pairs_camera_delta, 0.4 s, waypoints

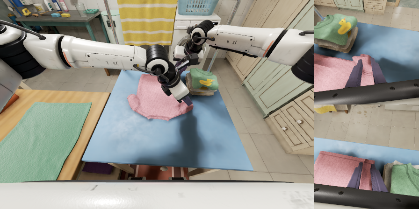R 121 -196 620, -15 23 96, 99 11 13, 26. L 136 -21 475, 53 37 77, 33 74 -58, 26. Base. Head 0 52. Camera 1229, 0 -61 -79

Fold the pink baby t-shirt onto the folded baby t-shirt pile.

R: position x=+6 y=+4 z=-37 rotation rx=-4.7 ry=+1.6 rz=-1.2 grip=+3 | L: position x=-63 y=-20 z=-8 rotation rx=-9.0 ry=-13.0 rz=-8.3 | base forward=+0 left=+0 turn_left=+0.0
